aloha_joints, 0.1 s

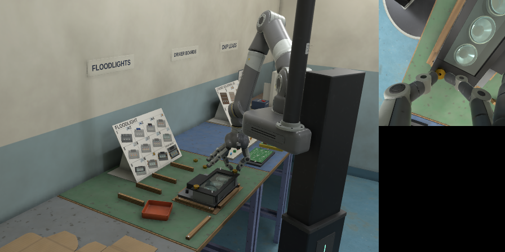R joints 32 55 22 135 72 -23 -127, 381 -45 115, 1 0 -100, 66 75 0, 11, tips 0 -20 176, 30 121 160, 0 15 178, -30 125 157. Torso joints 988. Base. Camera -789 1114 830, 76 -57 -31, -59 -81 4
[0.557, 0.956, 0.392, 2.360, 1.260, -0.403, -2.209, 0.07, 0.000, -0.020, 0.176, 0.030, 0.121, 0.160, 0.000, 0.015, 0.178, -0.030, 0.125, 0.157, 0.988, 0.000, 0.000, 0.000]

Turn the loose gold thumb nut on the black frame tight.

[0.459, 0.933, 0.308, 2.357, 1.198, -0.326, -2.635, 0.02, 0.000, -0.015, 0.176, 0.030, 0.125, 0.157, 0.000, 0.010, 0.178, -0.030, 0.125, 0.156, 0.989, 0.000, 0.000, 0.000]
